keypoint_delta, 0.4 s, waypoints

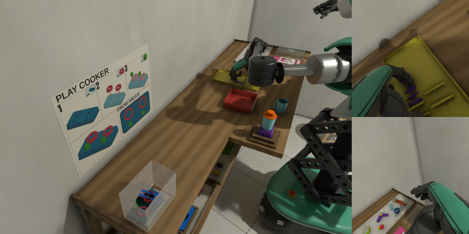R 799 344 1439, -75 64 14, 10 -10 99, 96, tips 15 -12 123, 21 106 124, 4 106 125, -13 107 122, -28 104 102. L 358 622 1188, 24 97 -2, 84 -22 -49, 60, tips 15 -9 124, 24 -84 125, 6 -85 125, -10 -41 66, -21 -39 60. Base. Camera 650, 0 60 80, 100 0 0

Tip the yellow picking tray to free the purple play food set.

R500500500t500500500 L501502499498500501506500495t500500500i500500500m500500501r500500499l500500500 B500500500
